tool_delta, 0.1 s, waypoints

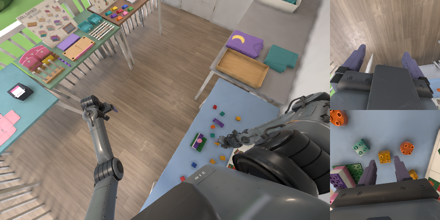R 437 914 38, 1 100 0, 87 -1 -49, 44. L -397 751 226, 0 100 0, 85 0 53, 94. Base. Camera 1731, 0 95 32, 100 0 0

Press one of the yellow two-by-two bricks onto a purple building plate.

R500499533500500503500 L500500499 B500500500
